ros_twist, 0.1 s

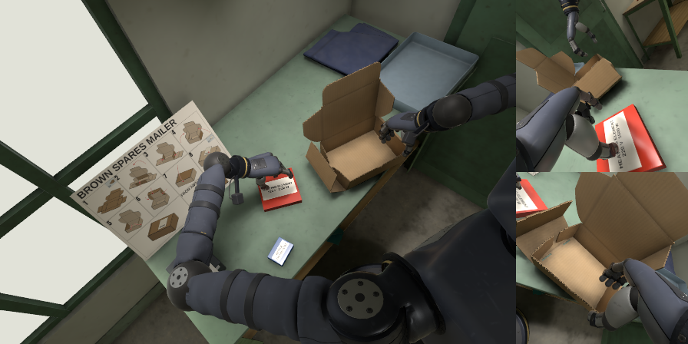R 404 -162 934, -13 -1 -99, 98 15 -13, 56, tips 15 14 124, 21 86 125, 4 83 125, -13 85 122, -27 81 110. L 500 178 883, -2 -23 -97, 16 96 -23, 44, tips 16 -8 125, 15 -89 126, 6 -44 75, -10 -40 66, -21 -39 60. Camera 69 321 1712, 51 -11 -86, -43 -89 -14

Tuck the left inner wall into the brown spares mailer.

right_twist: {linear: {x: -0.001, y: 0.055, z: -0.130}, angular: {x: -0.08, y: 0.26, z: -0.31}}
right_gripper: {position: 0.037}
right_thumb: {thumb_x: 0.000, thumb_y: 0.020, thumb_z: 0.000}
right_index: {index_x: 0.000, index_y: -0.043, index_z: -0.004}
right_middle: {middle_x: 0.000, middle_y: -0.039, middle_z: 0.000}
right_ring: {ring_x: 0.000, ring_y: -0.044, ring_z: 0.002}
right_little: {little_x: -0.001, little_y: -0.054, little_z: 0.000}
left_twist: {linear: {x: -0.015, y: -0.014, z: 0.016}, angular: {x: -0.52, y: 0.03, z: 0.14}}
left_gripper: {position: 0.029}
left_thumb: {thumb_x: 0.000, thumb_y: -0.104, thumb_z: -0.010}
left_index: {index_x: 0.000, index_y: 0.100, index_z: 0.001}
left_middle: {middle_x: 0.008, middle_y: -0.004, middle_z: -0.025}
left_ring: {ring_x: 0.001, ring_y: 0.002, ring_z: -0.024}
left_little: {little_x: -0.003, little_y: -0.010, little_z: -0.018}
